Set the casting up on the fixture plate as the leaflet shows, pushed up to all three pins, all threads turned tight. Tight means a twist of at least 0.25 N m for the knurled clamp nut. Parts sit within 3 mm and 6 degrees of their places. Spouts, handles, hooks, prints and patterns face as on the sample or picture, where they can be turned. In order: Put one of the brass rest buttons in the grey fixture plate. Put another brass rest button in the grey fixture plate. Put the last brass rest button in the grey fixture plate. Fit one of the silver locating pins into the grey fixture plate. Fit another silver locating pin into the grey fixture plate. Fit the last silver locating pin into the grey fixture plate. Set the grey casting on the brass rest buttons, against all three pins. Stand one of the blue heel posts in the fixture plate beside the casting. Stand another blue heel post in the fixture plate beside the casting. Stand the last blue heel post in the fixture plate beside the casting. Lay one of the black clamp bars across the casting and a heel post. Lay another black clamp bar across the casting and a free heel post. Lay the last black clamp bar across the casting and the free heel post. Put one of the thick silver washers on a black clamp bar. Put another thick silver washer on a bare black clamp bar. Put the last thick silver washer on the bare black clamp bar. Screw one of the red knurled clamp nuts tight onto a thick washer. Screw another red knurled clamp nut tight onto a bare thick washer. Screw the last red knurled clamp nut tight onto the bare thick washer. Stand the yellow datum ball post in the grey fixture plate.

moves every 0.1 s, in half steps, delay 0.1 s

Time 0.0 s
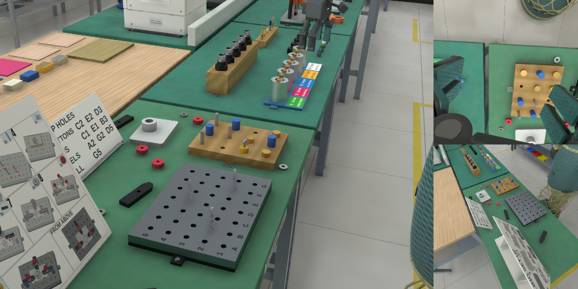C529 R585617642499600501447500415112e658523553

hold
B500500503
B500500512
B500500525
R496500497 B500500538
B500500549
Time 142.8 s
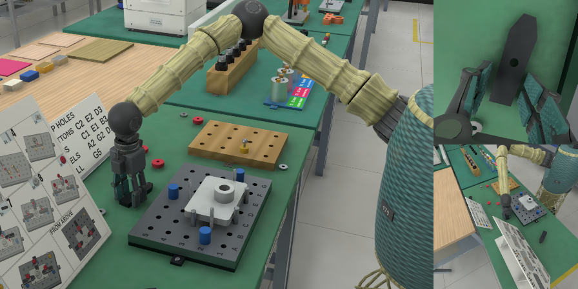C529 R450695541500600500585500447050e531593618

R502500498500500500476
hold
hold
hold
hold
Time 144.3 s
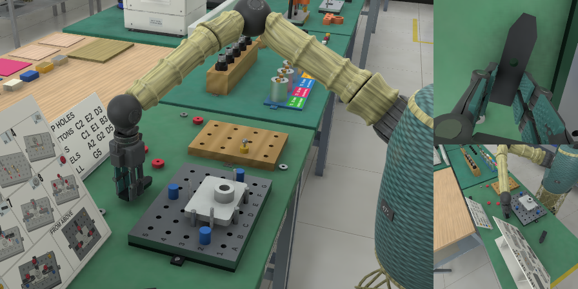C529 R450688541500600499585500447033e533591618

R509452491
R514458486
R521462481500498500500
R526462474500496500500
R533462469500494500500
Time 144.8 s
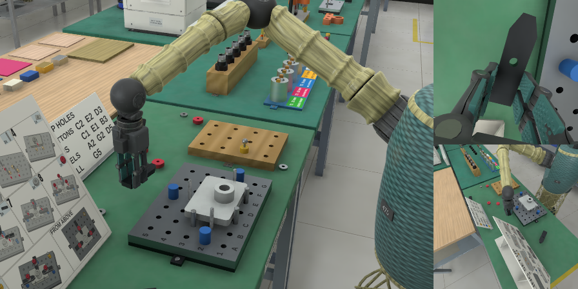C529 R454677537500600500585500448033e536585618

R540466464500494498500e509482495
R545466459500494498500e509482493
R550466453500494500500e510476489
R555468450502492500500e510474485
R564468443500492500500
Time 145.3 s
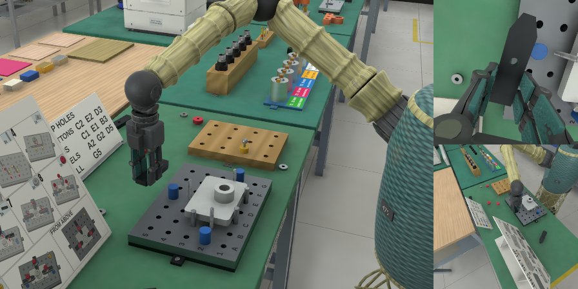C529 R466668526500600500588500453033e539579617

R571472436500490498500
R573472433500490498500
R571476434500492498500e504474472
R566482440500492500500e502480476
R561488445500492500500e502482474
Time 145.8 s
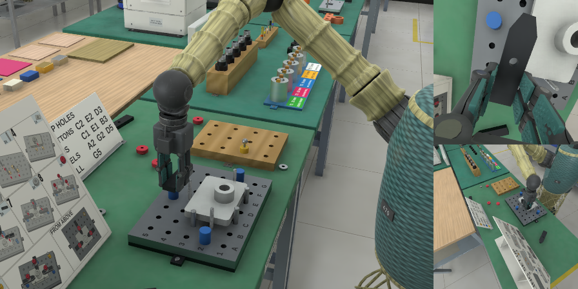C529 R485661509500600500592500460033e542571610

R555492450500494498500
R550496453500494498500
R545502459500494500500
R538506464500496500500
R533512471500496498500
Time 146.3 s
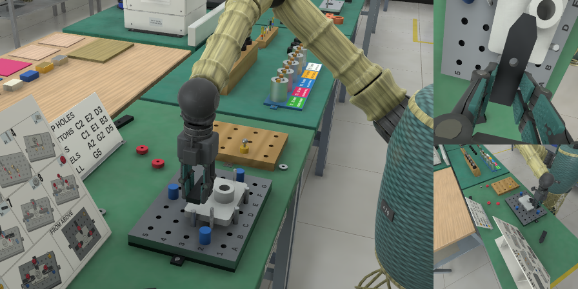C529 R498661497500600500594501466033e542566603

R525518480e492504489
R516522486
R509524491
R505520495500500500500
hold
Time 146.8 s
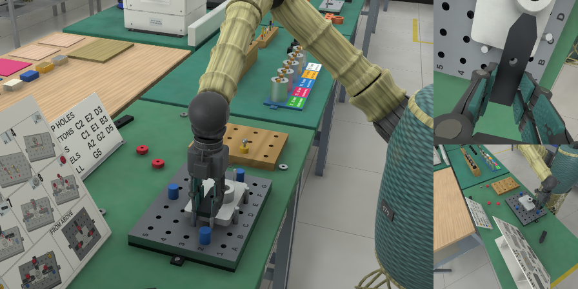C529 R504667492500600500594500467033e541566598

hold
hold
hold
hold
R500500500
R500502500
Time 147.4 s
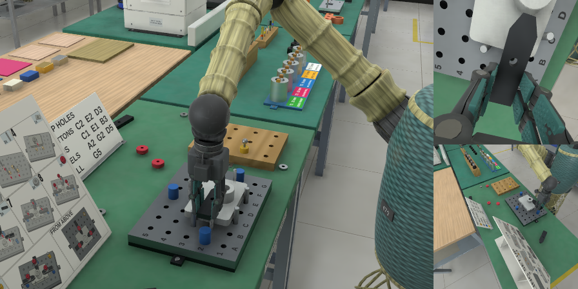C529 R504667492500600500594500467033e540566598

R500506500500502500500
R500508500
R500510500
R500508500
R502508498
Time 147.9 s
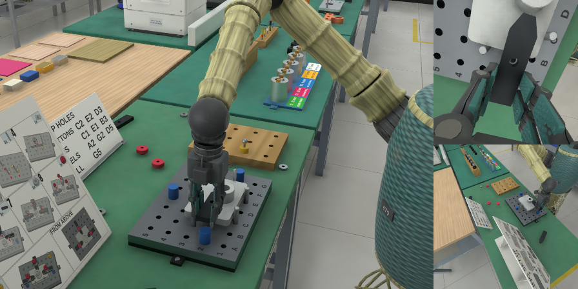C529 R503670492500600500594500466033e540566597

R502508498
R500510500
R500510500
R500508500e493508503
R502508500
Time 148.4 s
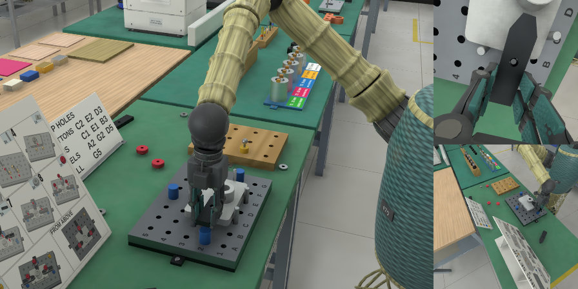C529 R503673492500600500594500466033e539567597

R502510500
R500510498
R500508498
R500508500
R502508500
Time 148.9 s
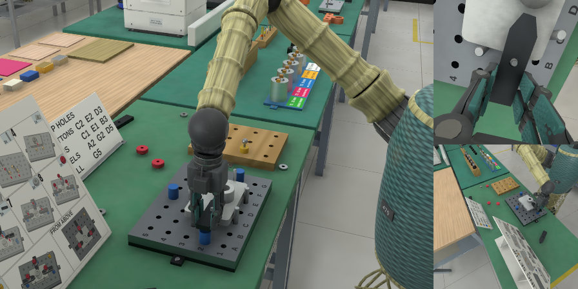C529 R503675492500600500594500466033e537569596

R502508500
R500510500
R500508500
R500504500
hold
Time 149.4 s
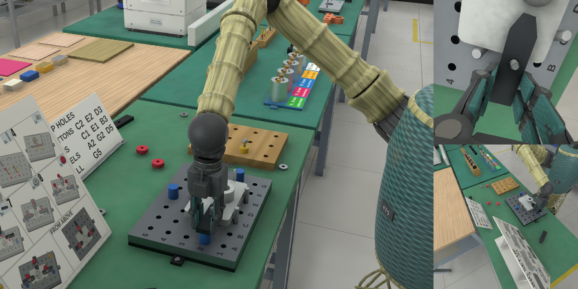C529 R503678492500600500594500466033e537569596

hold
R500500498500500500510
R500500498500500500508
hold
hold
hold
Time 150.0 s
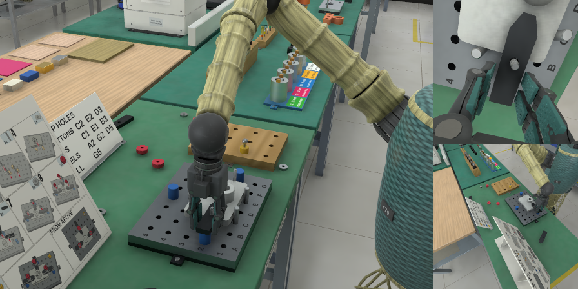C529 R503678492500600500594500466041e537570596

hold
R500494500
R502486500
R500478498
R499470496e505494505
R491470491500502500500e504496499
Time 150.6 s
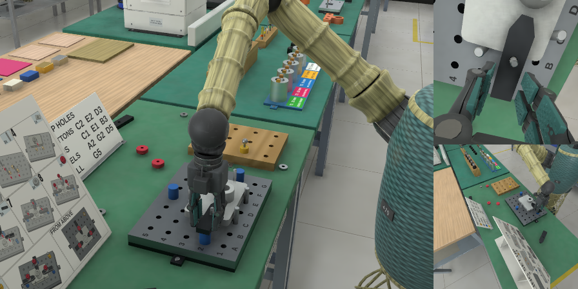C529 R503675492500600500594500466041e538568596

R484478483500504500500e500496486
R474486472500512500508e495496471
R465492462502522500500e489496456
R459498455502530500500e486496445
R455504452500534500500e485500441
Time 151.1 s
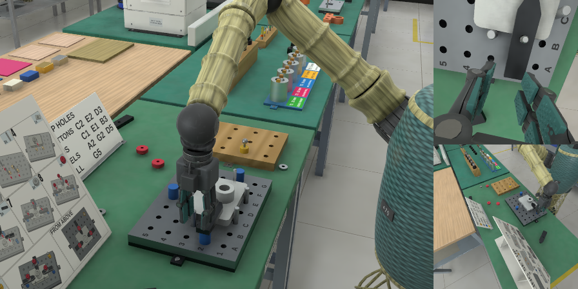C529 R497670485500600500589500455041e537567591

R451506450500538502500e484502437
R451510452500538502500
R453514450500538502500
R455516450500536502500
R456514448500536502500
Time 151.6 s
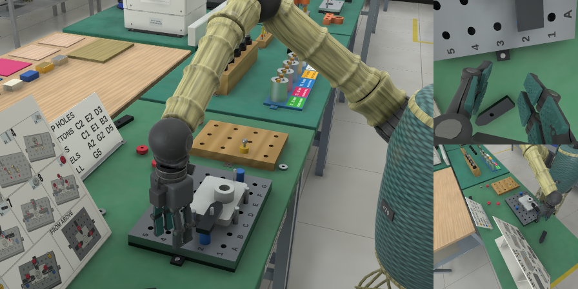C529 R484673472500600500568500427049e532568573

R453516450500536500500e483520439
R453518452500538500500e483524439
R453522454500538502500e487522439
R455524452500538502500
R457524453500536502500
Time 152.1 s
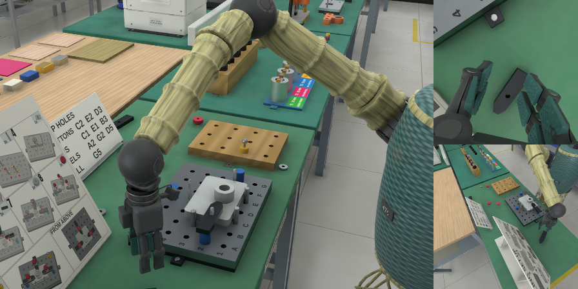C529 R471678459501600501539500408049e528573555

R460528457500532502500
R465530466500526502500
R475530476500516502500
R486528486e488524484
R495520493
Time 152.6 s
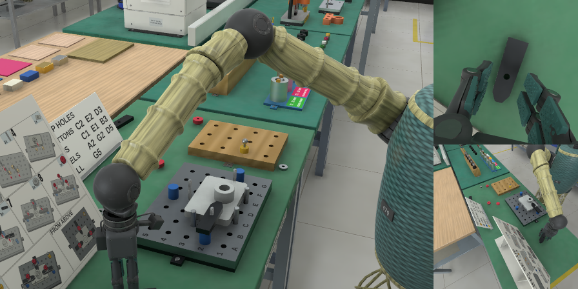C529 R462685449500600501516501401049e526581541

R499510496
hold
R502498498
R502498502
R501504504
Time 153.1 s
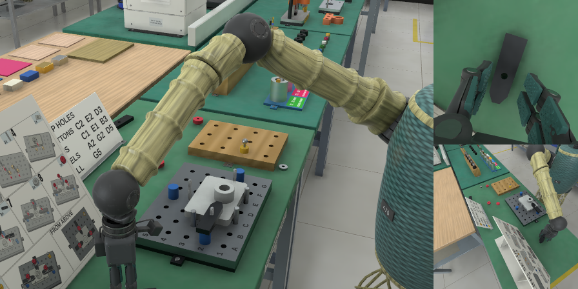C529 R461687448500600500517500401049e524583539

R502510502
R502518500
R502528500
R502530502
R502524502
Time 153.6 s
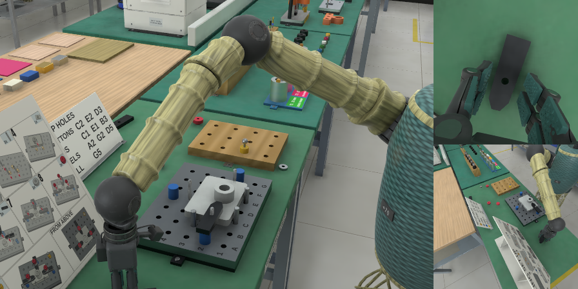C529 R462692449500600500517500401049e524584539

R500514500
hold
hold
R500498500498500500476
hold
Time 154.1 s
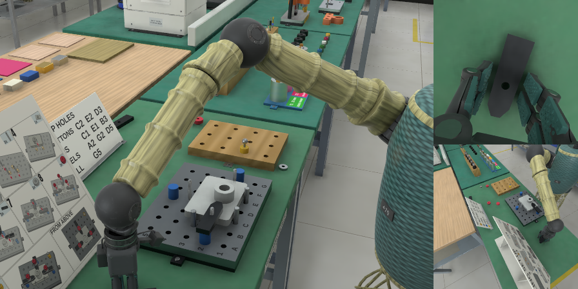C529 R462695449500600500517500401049e523586539

R502500500
hold
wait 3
R500498500
R500494500
R502482502
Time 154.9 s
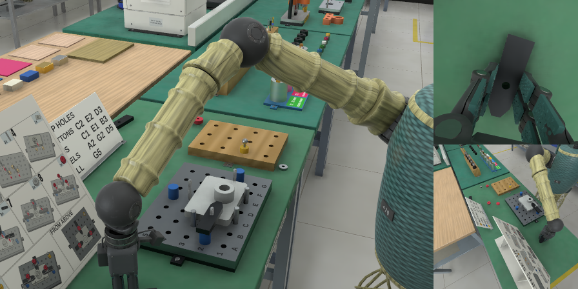C529 R462695449500600500517500401033e523586539

R503468505
R508458511500498500500e507480519
R512456516500494500500e508478526
R515458523500492500500e511472530
R518460527500492500500e511472532
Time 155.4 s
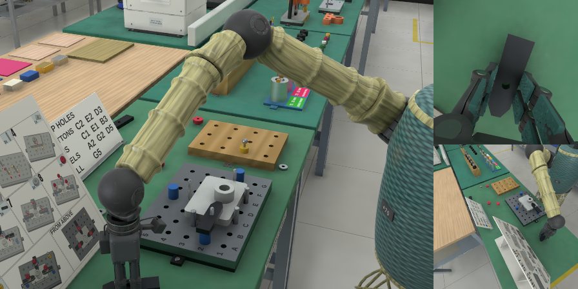C529 R463687451500600500519500402033e525581543

R523460534500488500500
R526462543500484498500
R529462549500482498500
R532466554502480500500
R536468556502480500500e518472564
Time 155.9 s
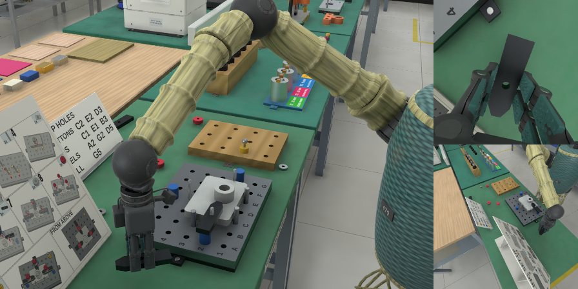C529 R469677462500600499531499405033e529572555

R539470559500480498500
R540472565500478498500
R545474572500476498500
R549474575500474498500e527482587
R549476577500474500500e526488589
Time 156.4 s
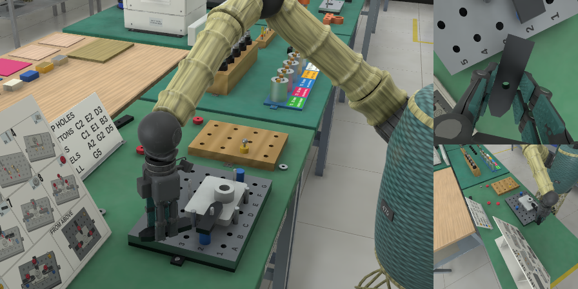C529 R480670479500600500550500413033e535565575

R551478585500474498500e532490594
R555476590502472498500e539492601
R558476592502470498500
R558478592500470498500
R557480590500470498500
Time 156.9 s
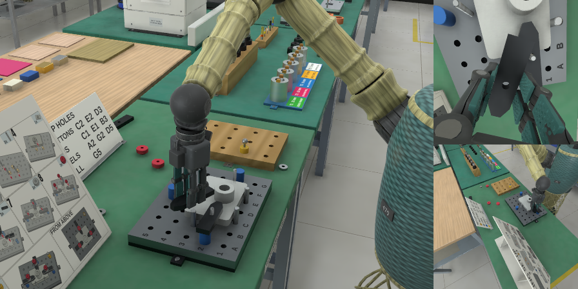C529 R495664502499600500571500429033e545562602

R553482585502472498500e544514596
R549486577502474498500
R543490572502476500500
R542494567500478500500
R541496563500480498500e539528573
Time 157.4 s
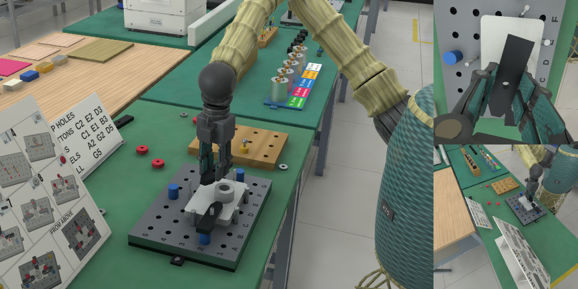C529 R508660524499600500586500449033e558565627

R537502559502482498500e532530566
R532506552502484498500
R529510547502488498500
R528514541500490500500
R521520534500494500500
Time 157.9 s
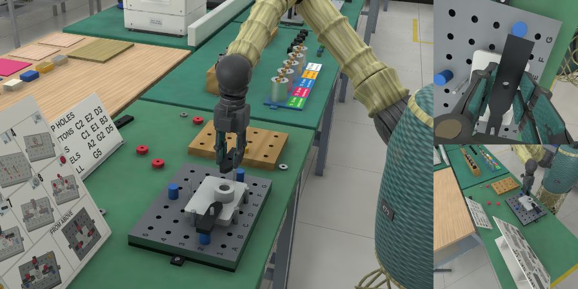C529 R518662539500600500593500464033e567572644

R514524525
R510526514502498498500
R507524507
R504514503e495512505
Re497510506
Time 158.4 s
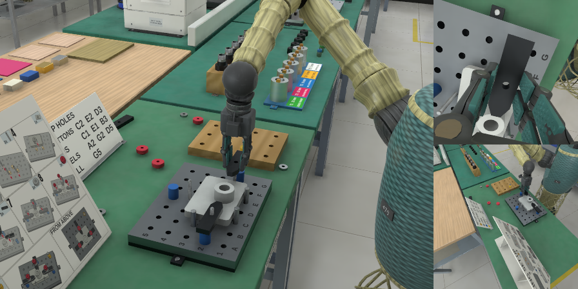C529 R522668545500600500594500467033e570577650

hold
hold
R500498498
R497498495
R495500493
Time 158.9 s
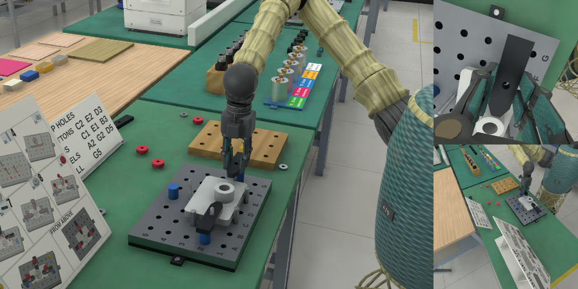C529 R522669546500600500594500467033e569578651

hold
R500500498
R500504500
R500508500
R500510500
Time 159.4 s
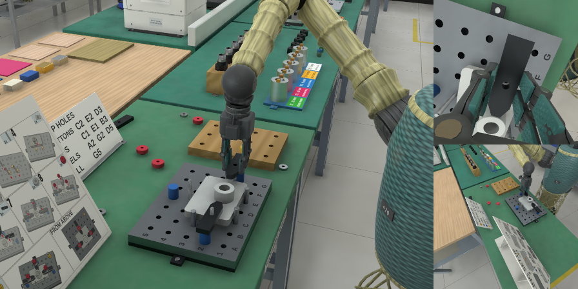C529 R521670545500600500594500467033e568578650

R502508500
R502508498
R500510498
R500510498
R500510500
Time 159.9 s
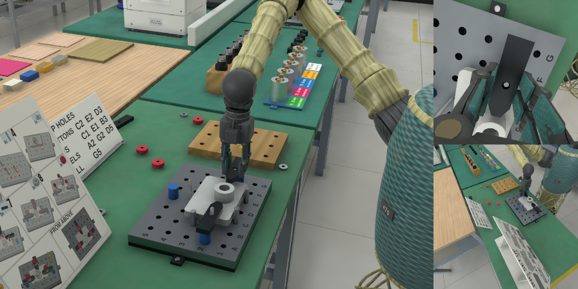C529 R521673545500600500594500467033e567579649

R502510500
R502510498
R500508498
R500508500
R500508500
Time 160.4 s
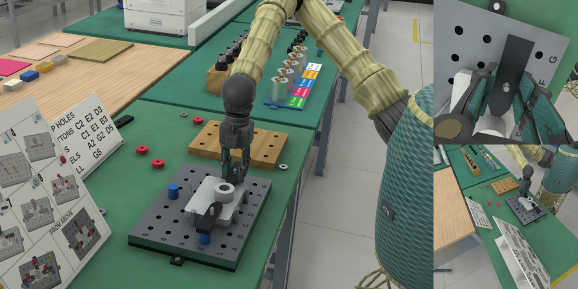C529 R521676545500600500594500467033e566579649

R500508498
R500504498
hold
hold
R500502500500500500510
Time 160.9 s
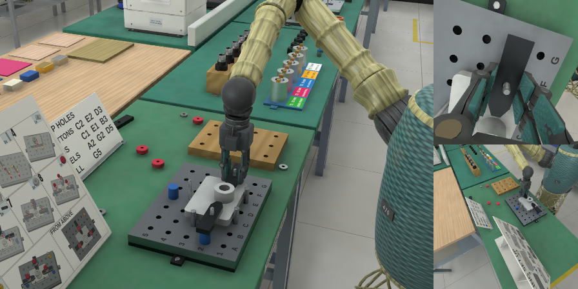C529 R521678545500600500594500467033e566579649

R500500500500500500508
hold
R500498498
R502490498
R500480498
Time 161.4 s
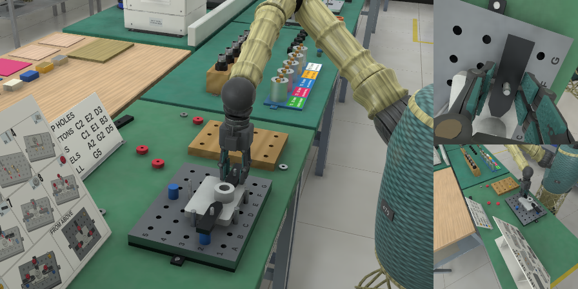C529 R521678545500600500594500467041e566579649

R500468500e511498508
R500462502
R493466507
R486474514
R476480527500502500500
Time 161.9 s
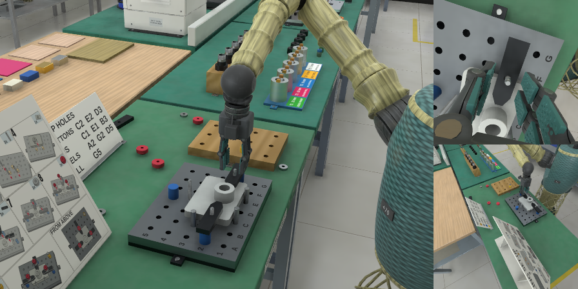C529 R520669546500600500594500467041e569578650

R465486539500502500509
R458490548e512526526
R451494553500502500500e512530528
R446500560e512528526
R439502567502504500500e510528526
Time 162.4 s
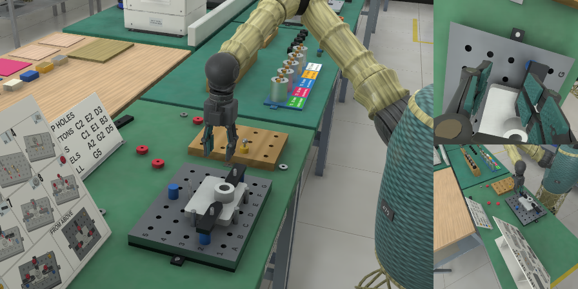C529 R509666558500600499594499466050e573584657

R434506575502504500500
R427508580500504500500
R426510581500504502500
R426512583502504502500e500528514
R426512581502504502500e494526509
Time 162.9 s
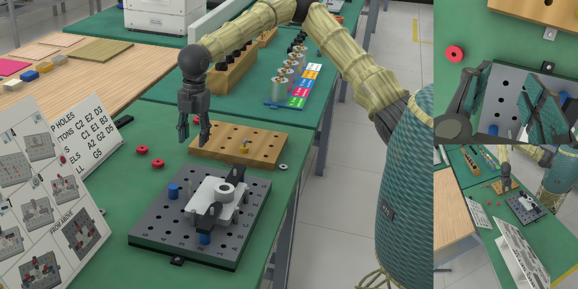C529 R490669580500600499593499462050e575591663

R424512581502504500500e493522507
R426514581502504500500
R424514581502504502500
R426512581502504502500
R426510581502504502500e479512493
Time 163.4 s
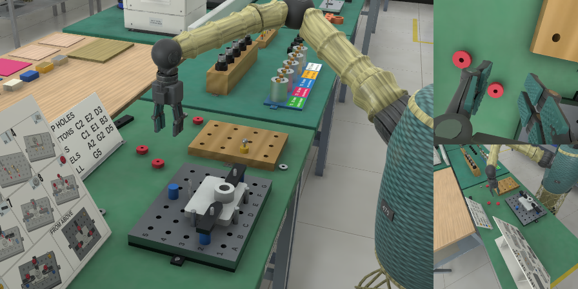C529 R470672603501600499591499459050e573597664

R424512581502504502500e473514490
R424514581502504502500e468512485
R425514579502504502500e465510480
R424514581502504502500e459510475
R425514579502504500500e456512471
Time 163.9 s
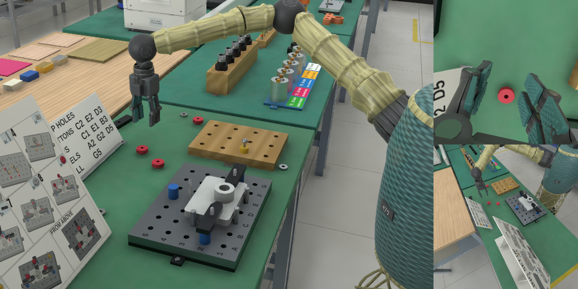C529 R450676626501600499590499456050e565600661

R427516580502506500500e452520470
R432520574
R434520569502504502500
R442518558
R452520547
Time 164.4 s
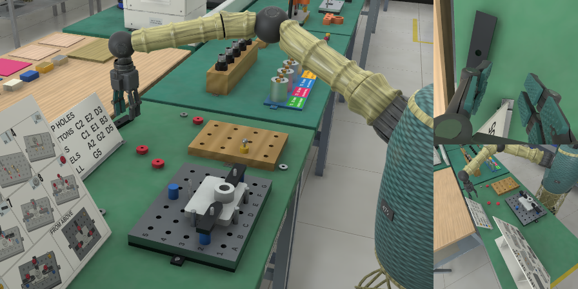C529 R432681647501600499588499452050e552606652

R462522538
R467522529
R479522519
R487520508
R495510503
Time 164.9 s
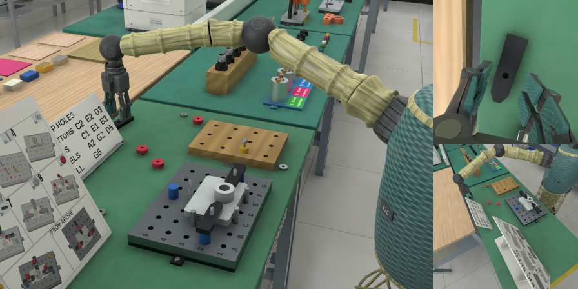C529 R423688656501600500588499452050e542612645

hold
hold
hold
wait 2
R502504498
R504512499
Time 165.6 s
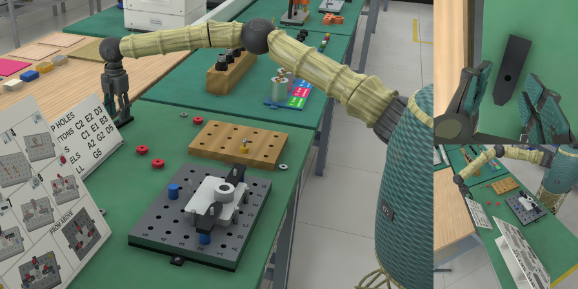C529 R423689656500600500588500452050e541613645

R504520499
R504524499
R504522499e503514509
R502516498
R502508498
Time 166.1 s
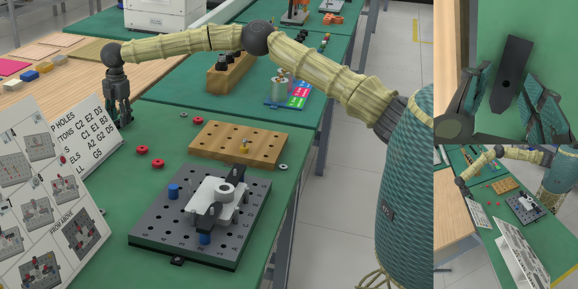C529 R424694656500600500588500452050e542615646

hold
R500498498
R500496498500502502475
R500498498
R502498500500500500500
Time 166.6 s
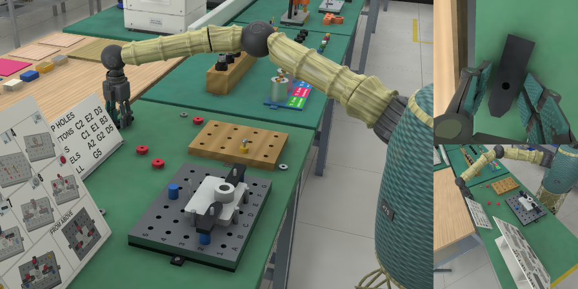C529 R424695656500600500587500451049e542616646

R500498498
hold
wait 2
R502496498
R502490498
R502476498
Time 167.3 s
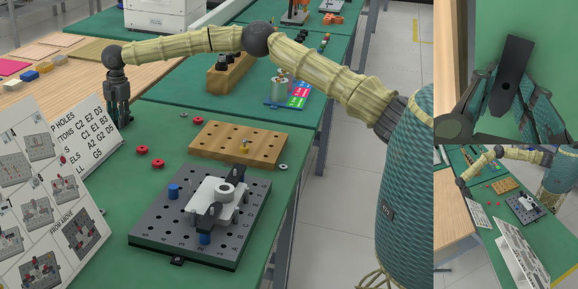C529 R424695656500600500587500451033e542616647

R501460496500498500500
R503446494500496500500
R506438491500494500500
R506438489500492500500
R506440487502490500500
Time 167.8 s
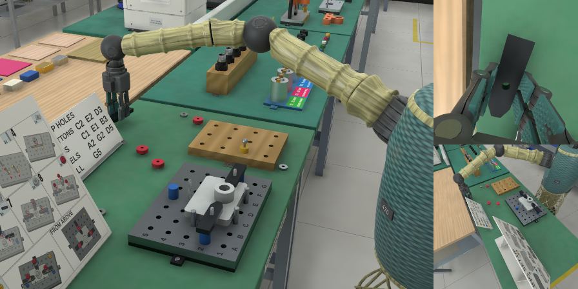C529 R424685655500600499589500454033e543611646

R508444485502486500500
R511446481500484500500e513484506
R514450478498482500500
R514454476500482498500
R515452470500482498500
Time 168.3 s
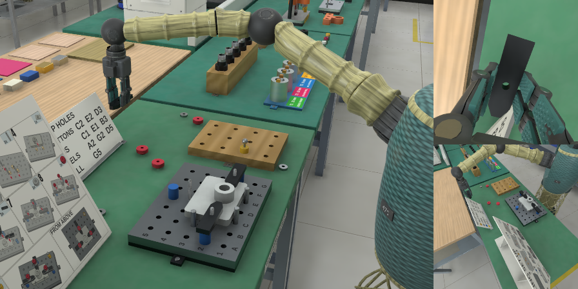C529 R426671651499600500594500466033e547605647

R518454464500482500500
R520458461500482500500
R523462459500482500500
R523466457500482500500
R525472457500482500500
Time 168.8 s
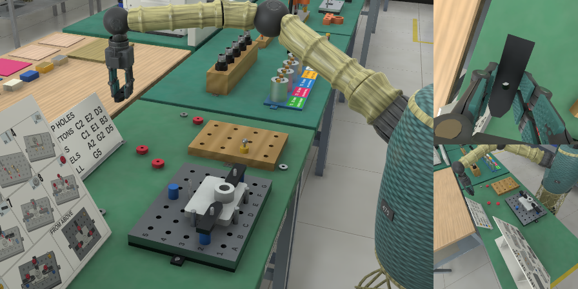C529 R431660642500600500599500483033e551599649

R528476454500480500500e518492513
R528478450500480500500
R529482446498480498500
R531484442498478498500
R532486440500478500500
